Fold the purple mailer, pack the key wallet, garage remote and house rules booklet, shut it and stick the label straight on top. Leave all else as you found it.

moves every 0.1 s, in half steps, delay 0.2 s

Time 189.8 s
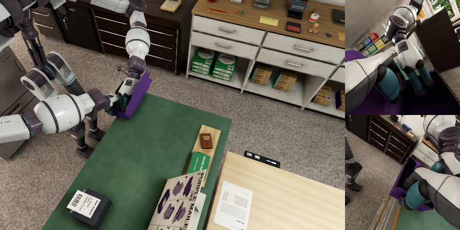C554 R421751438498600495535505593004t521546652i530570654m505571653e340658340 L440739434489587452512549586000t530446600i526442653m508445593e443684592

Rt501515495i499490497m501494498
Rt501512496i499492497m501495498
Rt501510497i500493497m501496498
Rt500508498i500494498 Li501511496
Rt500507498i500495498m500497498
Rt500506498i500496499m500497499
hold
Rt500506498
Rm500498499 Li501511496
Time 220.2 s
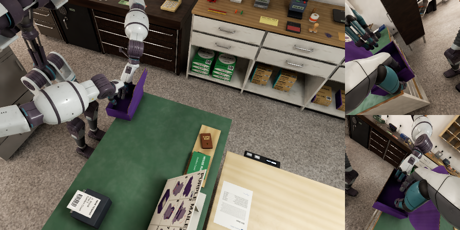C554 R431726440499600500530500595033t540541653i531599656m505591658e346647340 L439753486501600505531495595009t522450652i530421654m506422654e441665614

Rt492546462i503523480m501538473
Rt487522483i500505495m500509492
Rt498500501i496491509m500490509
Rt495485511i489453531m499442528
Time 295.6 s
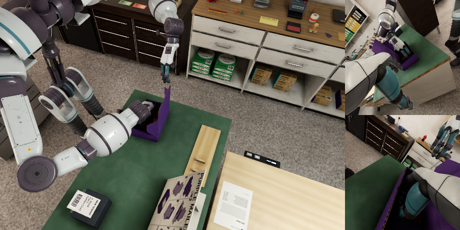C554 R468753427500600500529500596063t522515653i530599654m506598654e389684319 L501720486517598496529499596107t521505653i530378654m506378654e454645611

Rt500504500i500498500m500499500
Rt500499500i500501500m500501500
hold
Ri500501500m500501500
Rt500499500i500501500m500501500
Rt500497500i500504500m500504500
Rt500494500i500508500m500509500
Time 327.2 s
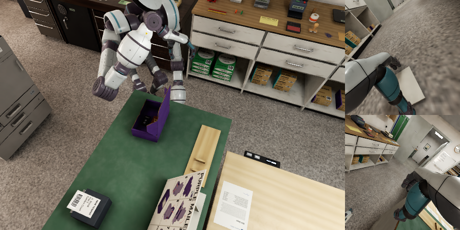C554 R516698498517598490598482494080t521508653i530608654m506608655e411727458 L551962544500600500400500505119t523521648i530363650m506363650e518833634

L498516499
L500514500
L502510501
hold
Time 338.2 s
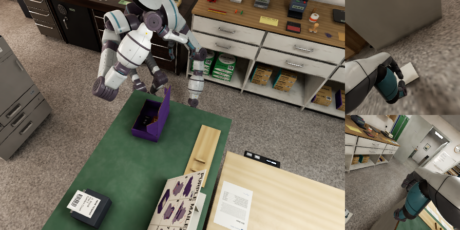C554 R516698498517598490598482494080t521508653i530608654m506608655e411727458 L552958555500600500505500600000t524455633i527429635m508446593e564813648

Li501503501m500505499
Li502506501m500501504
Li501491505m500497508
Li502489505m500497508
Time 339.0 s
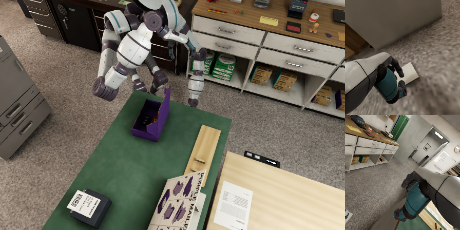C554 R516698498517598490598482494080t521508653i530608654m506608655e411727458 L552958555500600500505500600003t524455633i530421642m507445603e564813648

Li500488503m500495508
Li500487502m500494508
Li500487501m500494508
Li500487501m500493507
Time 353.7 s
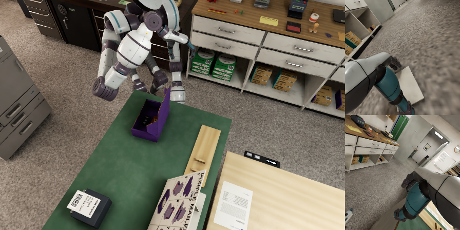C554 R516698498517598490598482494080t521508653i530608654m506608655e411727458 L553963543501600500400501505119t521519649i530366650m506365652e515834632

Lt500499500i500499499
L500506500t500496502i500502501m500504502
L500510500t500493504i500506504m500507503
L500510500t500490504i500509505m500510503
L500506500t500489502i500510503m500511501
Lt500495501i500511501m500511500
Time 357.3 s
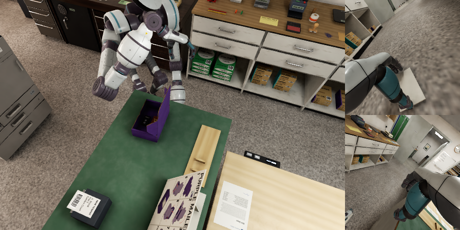C554 R516698498517598490598482494080t521508653i530608654m506608655e411727458 L553960543501600500400501505104t521506653i530381655m506382655e515834635

Lt500505499i495496499m503538448
Li497496499m502515465
hold
Lm500501495
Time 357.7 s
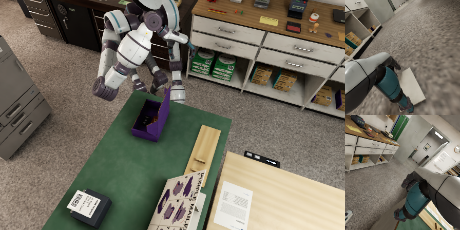C554 R516698498517598490598482494080t521508653i530608654m506608655e411727458 L553960543501600500400501505085t521512652i522373654m508441609e515834635

hold
Lt500495501i500501500m500500499
L500500503500508500500t500492501i500504501
L499500504500520500500t500489501i500507501
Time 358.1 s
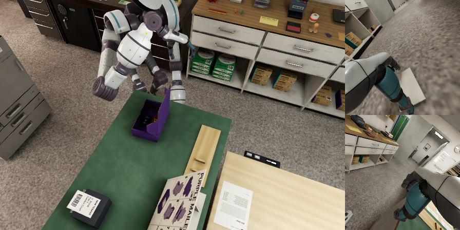C554 R516698498517598490598482494080t521508653i530608654m506608655e411727458 L553960543501600500400501505085t521514652i521373653m508445593e515834635

L499500507498528499500t500489501i500507500
L499500507498528499500t500489500i500507499
L499502507498528499500t500489500
L499502507497528500500t500489500i500505499
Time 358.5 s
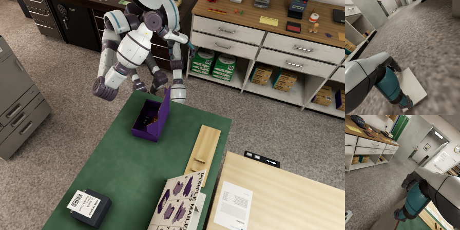C554 R516698498517598490598482494080t521508653i530608654m506608655e411727458 L552960544502600499402502519066t521501653i521384656m509445593e517833638

L498500509497530500500t501491497i500507500
L499500507497530500500t501490490i500510496
L499500507499528502500t502490485i501511491
L500500506499528502500t502491484i502510486e537488521
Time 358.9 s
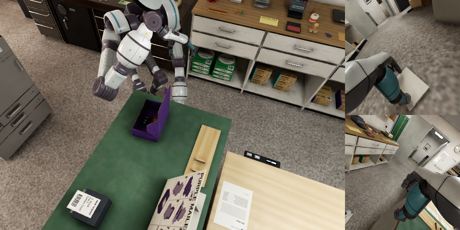C554 R516698498517598490598482494080t521508653i530608654m506608655e411727458 L552960546503600498408503539049t522488652i522392655m509445593e522832645

L502500507498528499500t501493488i502509484
L502500507498528499500t501493494i502509489
L499500507499528502500t500491498i502509495
L499500507499528502500t500490500i501510499
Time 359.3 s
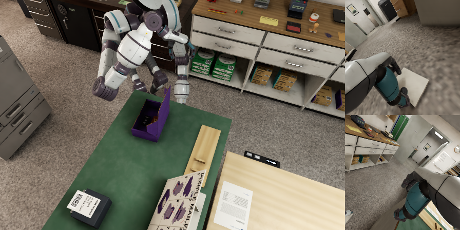C554 R516698498517598490598482494080t521508653i530608654m506608655e411727458 L553960547503600497418504557030t524476634i524407638m509445593e528830649

L501500508497528500500t500493500i501510500
L501500508497530500500i501511500
L501500508497530500500t500497500i501511500e538486508
L500500506497528500500t500494500i501505500
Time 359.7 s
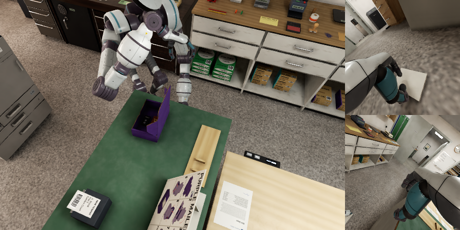C554 R516698498517598490598482494080t521508653i530608654m506608655e411727458 L553960548503600496431505572014t524466634i526419636m509445593e534827653

L499502507500528500500t500492500i501504500
L499502507500528500500i500501499
L503500505499528502500t500500498i501506498m500500499
L502500507499528502500t500502500i500501500m500501500
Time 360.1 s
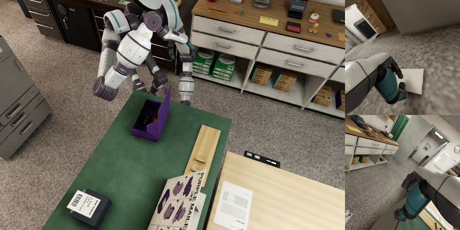C554 R516698498517598490598482494080t521508653i530608654m506608655e411727459 L552960550502600495445506584005t524461634i527426636m509445593e541825654

L504500508498528499500t500499500m500501500
L499500510498528499500t500499500i500499500m500500501
L499500507499528502500t501493497i501505497m500500497
L502500507499530502500t500498500i500499500m500499500
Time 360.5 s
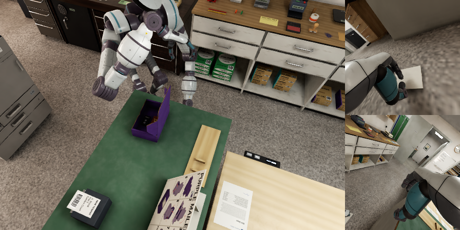C554 R516698498517598490598482494080t521508653i530608654m506608655e411727459 L553960551502600494464507593002t524460633i527429635m509446593e546822655

L502500504499530502500t500498500i500501500
L500500506500528500500i499497502m500500502
L500500506498528499500
L501500508498528499500
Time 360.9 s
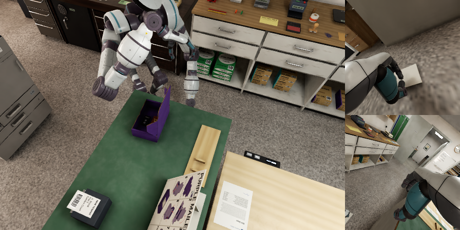C554 R516698498517598490598482494080t521508653i530608654m506608655e411727459 L553960552501600492487508599000t524456633i527430635m509445592e550821655

L500500506499520502500i500499500
hold
hold
hold
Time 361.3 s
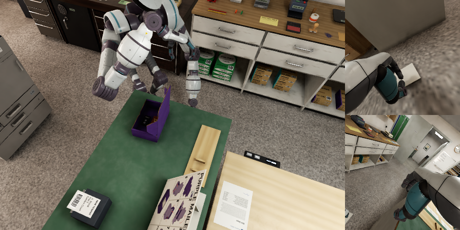C554 R516698498517598490598482494080t521508653i530608654m506608655e411727459 L553960553500600492503508600000t524456633i527429635m509446593e551820655

Li501503501m499505499
Li502506501m499501504
Li501492505m499497508
Li502489505m500497508
Li501489505m500497508
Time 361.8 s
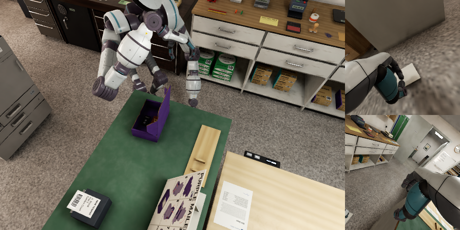C554 R516698498517598490598482494080t521508653i530608654m506608655e411727459 L553960553500600492503508600000t524456633i528432636m508448595e551820654

Li502488504m500496508
Li501488504m499496508
Li501488503m499495508
Li501488503m500495508
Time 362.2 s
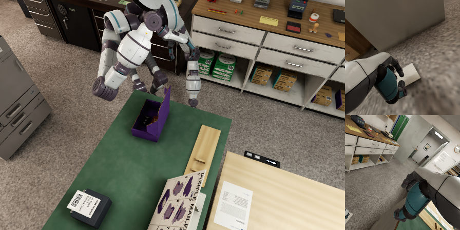C554 R516698498517598490598482494080t521508653i530608654m506608655e411727459 L553960553500600492503508600004t524456633i530419642m508444604e551820654

Li501487502m500494508
Li501487502m500494508
Li501487501m499493507
Li500487500m500493507
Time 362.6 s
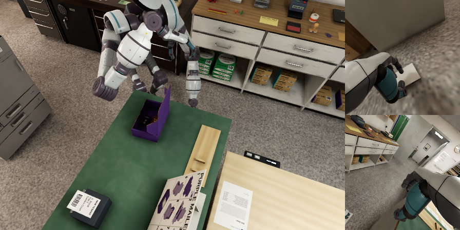C554 R516698498517598490598482494080t521508653i530608654m506608655e411727459 L553960553500600492503508600017t524456633i531400647m507437616e551820654

Li500487500m500492507
Li500487499m500492507
Li501487498m500491506
Li501487498m500491506
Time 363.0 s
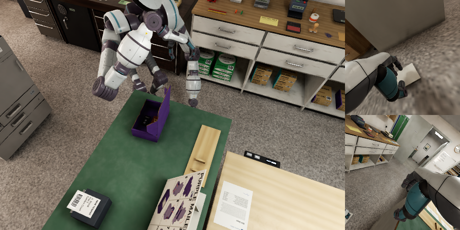C554 R516698498517598490598482494080t521508653i530608654m506608655e411727459 L553960553500600492503508600030t524456633i532384647m507428625e551820654

Li501488497m500491506
Li501491498m500490505
Li500493499m500490505
Lm500489504
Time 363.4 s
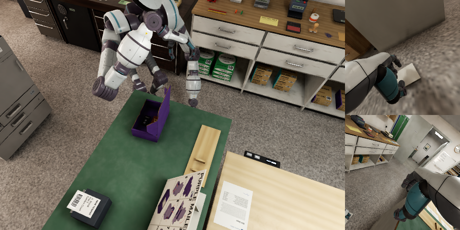C554 R516698498517598490598482494080t521508653i530608654m506608655e411727459 L553960553500600492503508600042t524455633i533368645m507417633e551820654

Li500496500m500489504
Li500496499m500489503
Li500495499m500488503
Li500496499m500488502
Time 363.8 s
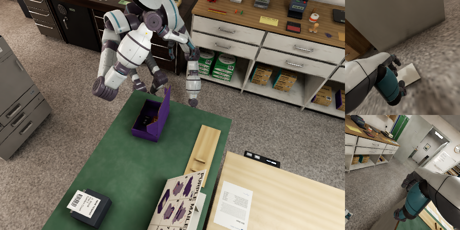C554 R516698498517598490598482494080t521508653i530608654m506608655e411727459 L553960553500600492503508600053t524455633i533362644m507403638e551820654

Li500496500m500488502
Li501497500m500488501
Li501496499m500488501
Li501495499m500487500
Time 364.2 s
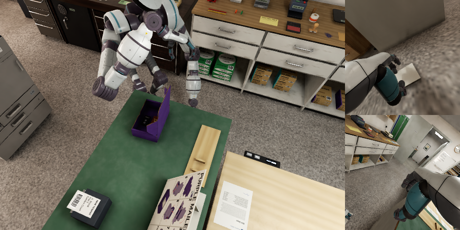C554 R516698498517598490598482494080t521508653i530608654m506608655e411727459 L553960553500600492503508600063t524455633i533356643m507388641e551820654

Lm500487500
Li500496499m500488499
Li500495498m500491500
Li500495497m500493500
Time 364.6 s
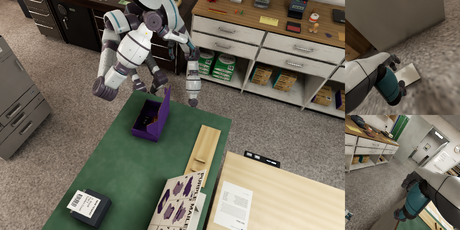C554 R516698498517598490598482494080t521508653i530608654m506608655e411727459 L553960553500600492503508600074t524455633i534350642m507372642e551820654

Li500495497m500495501
Li500495498m500496501
Li500497499m500496501
Li500496498m500496501
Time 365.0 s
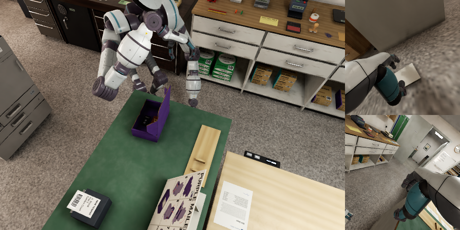C554 R516698498517598490598482494080t521508653i530608654m506608655e411727459 L553960553500600492503508600082t524455633i534345639m507363642e551820654

Li500496497m500496501
Lm500496501
Lm500496501
Lm500496500
Lm500495500
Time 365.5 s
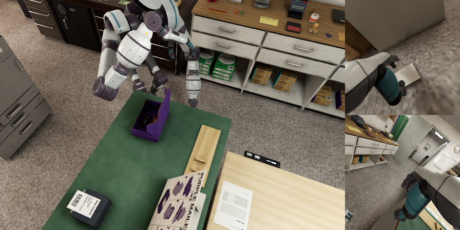C554 R516698498517598490598482494080t521508653i530608654m506608655e411727459 L553960553500600492503508600088t524455633i534338635m507357644e551820654

Lm500495500
Lm500496500
Lm500496500
Lm500496500
Lm500496500
Lm500496500
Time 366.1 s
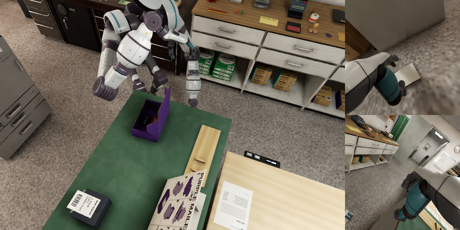C554 R516698498517598490598482494080t521508653i530608654m506608655e411727459 L553960553500600492503508600093t524455633i534338635m506348644e551820654

Lm500496500
Lm500496500
Lm500495499
Lm500495499
Lm500495499
Lm500495499
Lm500495499
Lm500495498
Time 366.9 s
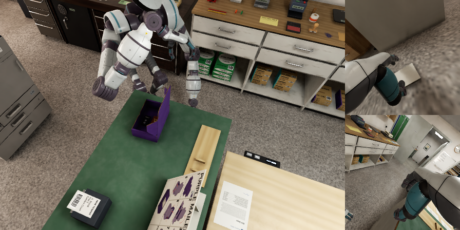C554 R516698498517598490598482494080t521508653i530608654m506608655e411727459 L553960553500600492503508600099t524456633i534338635m506336643e551820654

Lm500495498
L500504500
L501520498498502499500
L500536500m500497499
L496540502
L500532500m500497499
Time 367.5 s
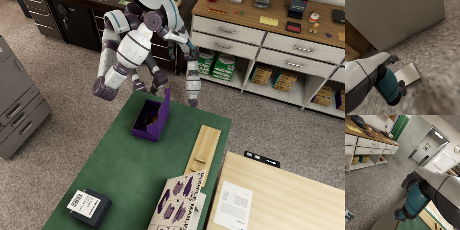C554 R516698498517598490598482494080t521508653i530608654m506608655e411727459 L553961553500600491503509600102t524456633i534338635m506329640e549821654

L500524500m500497498
L500518500m500497498
L500512500m500497498
L500508500m500497498
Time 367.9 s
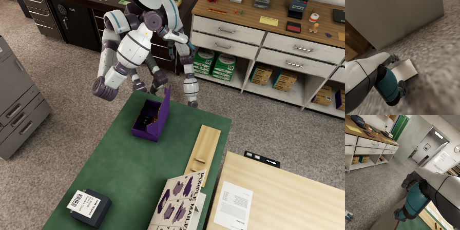C554 R516698498517598490598482494080t521508653i530608654m506608655e411727459 L553968553499600491504509600104t524456633i534338635m506325639e539826649

Lt500500501
Lm500498498
L500504500
hold
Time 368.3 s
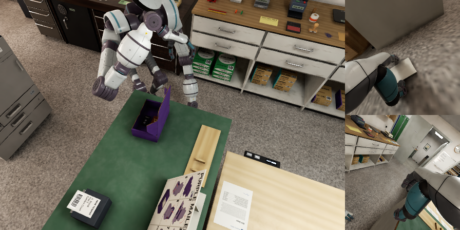C554 R516698498517598490598482494080t521508653i530608654m506608655e411727459 L553970554500600491504509600105t524455632i534338635m506322636e537827647

hold
L500504497
L500504494503500500500
L501504493
L501504493503500500500
hold
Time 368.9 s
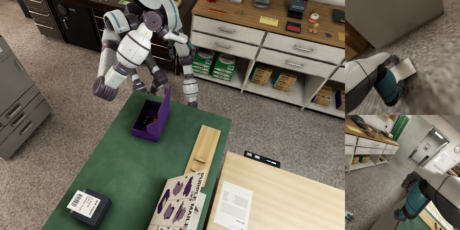C554 R516698498517598490598482494080t521508653i530608654m506608655e411727459 L553970553500600492504508600105t524454632i534338635m506321635e538827647

hold
L498506499
hold
hold
Li499504504m500506505
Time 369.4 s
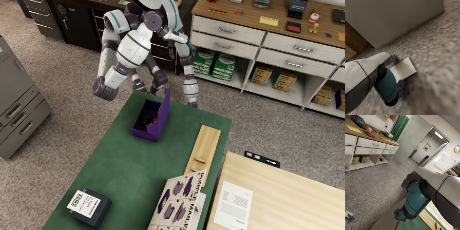C554 R516698498517598490598482494080t521508653i530608654m506608655e411727459 L553970552500600493504507600105t524454632i534338635m506321635e539826646

Li498502502
Li498503503m500506505
Li499506504
hold
Li500506504
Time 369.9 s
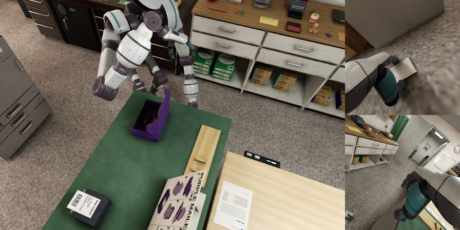C554 R516698498517598490598482494080t521508653i530608654m506608655e411727459 L553970552500600493504507600100t524454632i532341638m506327640e539826646

Li500506504
Li499506503
Lt499501501i499505503
hold
Li500503502
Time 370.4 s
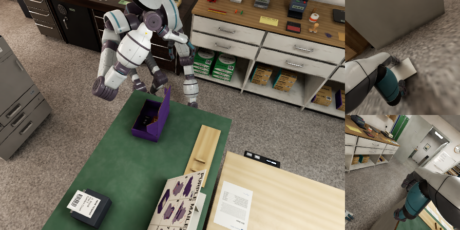C554 R516698498517598490598482494080t521508653i530608654m506608655e411727459 L553970552500600492504508600096t525454632i532349643m506327641e539826646

hold
Li500503502m500506504
Lm499507504
Lm499507504
Lm499507504
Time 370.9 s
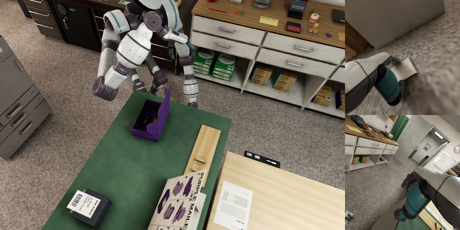C554 R516698498517598490598482494080t521508653i530608654m506608655e411727459 L553970552500600492504508600096t525455632i532349643m506328641e539827646

Lm499507504
Lt499501501
Lm499507504
hold
hold
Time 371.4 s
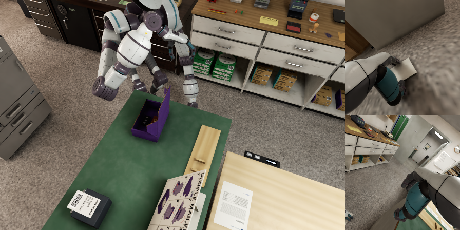C554 R516698498517598490598482494080t521508653i530608654m506608655e411727459 L553970552500600492504508600093t525455632i532349644m505335645e538827646

hold
L500502503
L500498503502500501500
L500494503500500500500
L499492502i500503502
